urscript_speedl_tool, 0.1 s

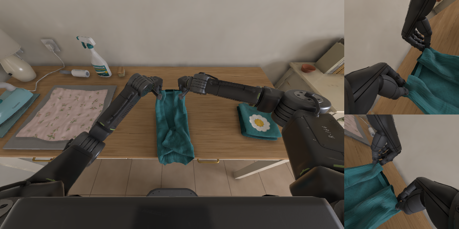R 53 468 495, 0 96 27, -44 -24 86, 0, tips 11 32 105, 18 43 106, 2 41 106, -11 38 102, -24 40 91. L -71 468 493, 0 96 27, -43 24 -87, 0, tips 12 -31 105, 18 -43 106, 4 -45 108, -10 -38 102, -24 -40 92. Base. Head 0 54. Camera 1402, 0 82 58, 100 0 0

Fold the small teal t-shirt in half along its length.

speedl(in_tool([0.016, -0.047, -0.069, -0.20, -0.08, -0.02]), a=5) # right
rq_move(255) # right
set_thumb([0.000, 0.000, 0.000]) # right
set_index([0.000, 0.000, 0.000]) # right
set_middle([0.000, 0.000, 0.000]) # right
set_ring([0.000, 0.000, 0.000]) # right
set_little([0.000, 0.000, 0.000]) # right
speedl(in_tool([0.023, 0.046, -0.068, 0.27, -0.10, 0.03]), a=5) # left
rq_move(255) # left
set_thumb([0.000, 0.000, 0.000]) # left
set_index([0.000, 0.000, 0.000]) # left
set_middle([0.000, 0.000, 0.000]) # left
set_ring([0.000, 0.000, 0.000]) # left
set_little([0.000, 0.000, 0.000]) # left
set_base([0.000, 0.000, 0.00])
set_head([0.00, 0.00])
